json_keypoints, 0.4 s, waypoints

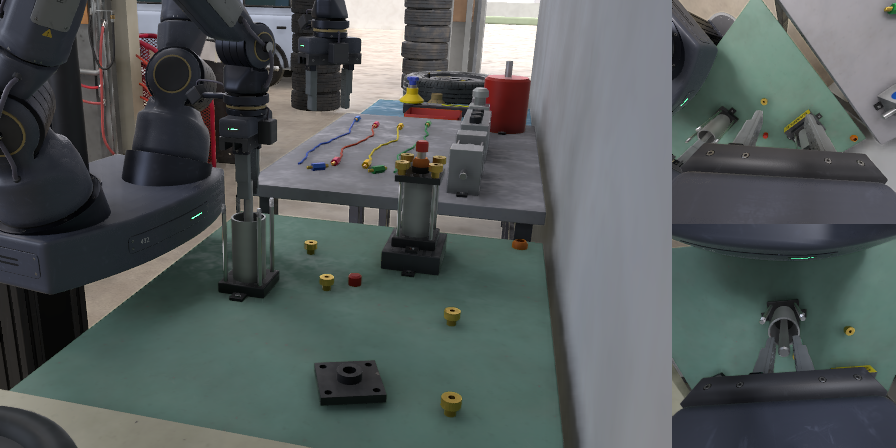R 293 40 172, 0 0 -100, -15 99 0, 24. L 312 316 273, 0 0 -100, 63 77 0, 60. Base. Camera 814 -864 473, -36 88 -33, 92 38 3
{"right": {"points": [292.7, 39.5, 291.8, 295.8, 17.9, 171.8, 289.4, 61.4, 171.9]}, "left": {"points": [312.3, 316.4, 393.3, 337.8, 347.2, 273.3, 287.2, 285.6, 273.2]}, "base": [0.0, 0.0, 0.000]}

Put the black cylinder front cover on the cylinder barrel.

{"right": {"points": [298.0, 35.5, 328.8, 300.8, 14.1, 208.7, 294.4, 57.7, 208.9]}, "left": {"points": [312.4, 316.4, 392.8, 337.9, 347.3, 272.9, 287.3, 285.7, 272.8]}, "base": [-0.2, -0.1, 0.000]}
